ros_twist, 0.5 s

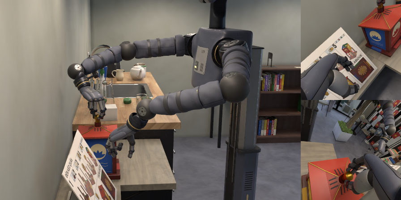R 573 -60 266, -4 6 -100, -59 80 7, 20, tips 14 29 124, 25 64 126, 7 64 125, -10 40 61, -21 40 55. L 521 251 203, -7 -12 -99, -87 50 0, 44, tips 15 -17 124, 23 -76 126, 6 -77 126, -10 -40 66, -22 -39 59. Base. Camera 771 1583 735, -25 -94 -23, -97 26 1

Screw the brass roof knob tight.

right_twist: {linear: {x: -0.002, y: 0.000, z: -0.001}, angular: {x: 0.00, y: 0.00, z: -1.57}}
right_gripper: {position: 0.006}
right_thumb: {thumb_x: -0.004, thumb_y: -0.026, thumb_z: 0.010}
right_index: {index_x: 0.001, index_y: 0.014, index_z: 0.004}
right_middle: {middle_x: 0.001, middle_y: 0.012, middle_z: 0.006}
right_ring: {ring_x: 0.000, ring_y: 0.001, ring_z: -0.004}
right_little: {little_x: -0.001, little_y: 0.003, little_z: -0.005}
left_twist: {linear: {x: 0.000, y: 0.000, z: 0.000}, angular: {x: 0.00, y: 0.00, z: 0.00}}
left_gripper: {position: 0.044}
left_thumb: {thumb_x: 0.000, thumb_y: 0.000, thumb_z: 0.000}
left_index: {index_x: 0.000, index_y: 0.000, index_z: 0.000}
left_middle: {middle_x: 0.000, middle_y: 0.000, middle_z: 0.000}
left_ring: {ring_x: 0.000, ring_y: 0.000, ring_z: 0.000}
left_little: {little_x: 0.000, little_y: 0.000, little_z: 0.000}
cmd_vel: {linear: {x: 0.000, y: 0.000}, angular: {z: 0.000}}
